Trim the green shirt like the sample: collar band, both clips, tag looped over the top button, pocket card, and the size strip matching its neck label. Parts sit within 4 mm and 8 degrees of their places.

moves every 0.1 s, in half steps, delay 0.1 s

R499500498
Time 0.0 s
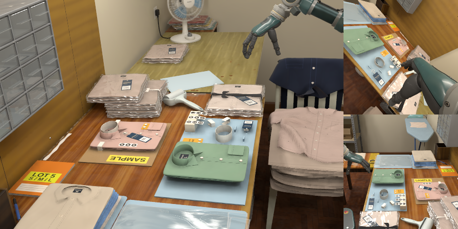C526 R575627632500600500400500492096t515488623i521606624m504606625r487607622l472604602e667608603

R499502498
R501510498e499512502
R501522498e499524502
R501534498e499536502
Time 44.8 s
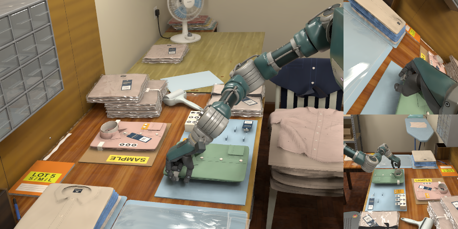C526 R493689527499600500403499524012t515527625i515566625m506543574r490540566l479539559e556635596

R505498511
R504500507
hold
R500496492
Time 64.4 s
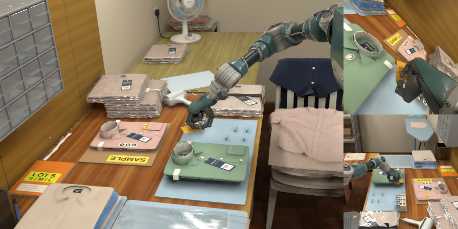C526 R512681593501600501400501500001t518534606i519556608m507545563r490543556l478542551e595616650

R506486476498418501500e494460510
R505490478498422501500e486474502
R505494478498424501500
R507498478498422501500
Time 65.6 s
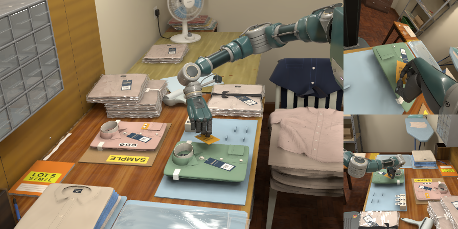C526 R516682578498600499537499407001t518534606i519556608m507545563r490543556l478542551e573615637

R506532482501436502500
R505528488501460502500
R505518495501482502500
hold
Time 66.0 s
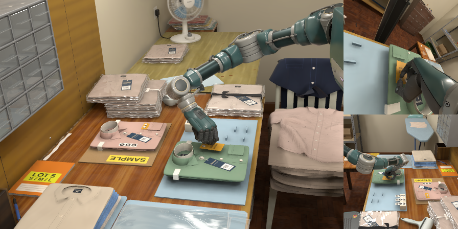C526 R516688574498600498577500436001t518534606i519556608m507545563r490543556l478542551e563619626

R502500499500500500500
hold
hold
Rt499504498
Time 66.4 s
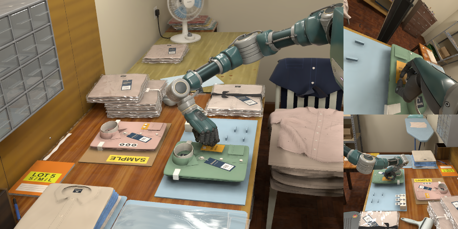C526 R516689574498600497578500438001t518534606i519556608m507545563r490543556l478542551e563619626

hold
R505500497502496501500
R513502493507490504500
R518502491507490504500
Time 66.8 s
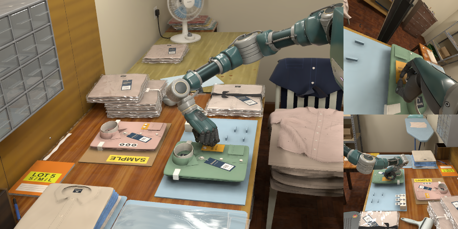C526 R517689574498600498579501439001t517534606i519556608m507545563r490543556l478542551e563619625

R519502493502494501500
R520500497
R521500494499500498500
R525500493
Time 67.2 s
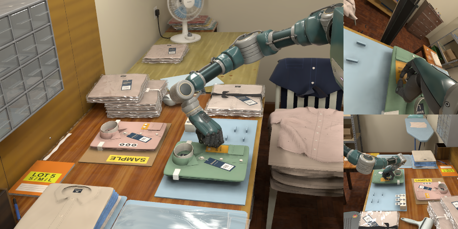C526 R520690573496600501582504443001t517534606i519556608m507545563r490543556l478542551e564619626

R530502490499500496500
R525500493t500502499i500498499
Rt500499500i500501500
hold
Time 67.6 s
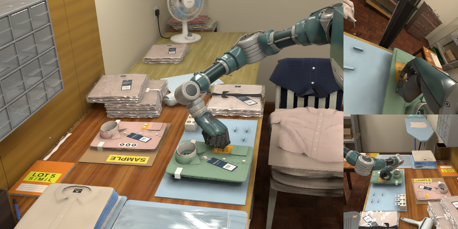C526 R525690571498600500582502443001t517534606i519556608m507545563r490543556l478542551e566620628

Rt500498500i500502500
Rt500495501i499507500m500499503r500499502l500499502
Rt500497500m500498507r500499504l500499503
Rm500498508r500497505l501498506
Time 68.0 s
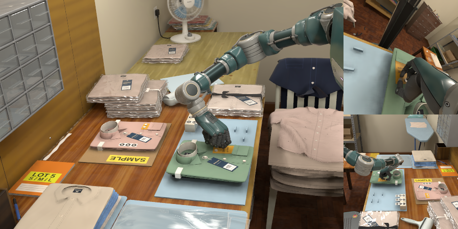C526 R526690571498600500582502443005t517532606i518559608m507545563r490543556l478542551e566620629

Rt501500500m500499507r500499506l500499504
R501494498500502500500m500500505
R499486498500506500500r500501503l500500502
R498486499500524500500r500500502
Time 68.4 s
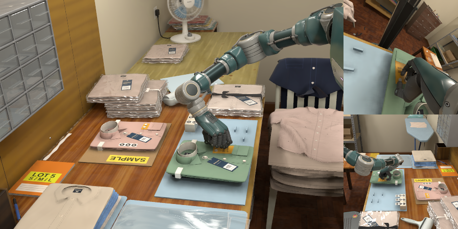C526 R526690571498600500582501442008t517530607i518564608m507543572r490541563l478540556e566620629

R495494497500544500500t500502500i500499500m500501501r500499503l501499503e516492523
R493498496500564500500t500502499r500499502
R488498495498582501500t500501500
R489500497498592501500t500501499
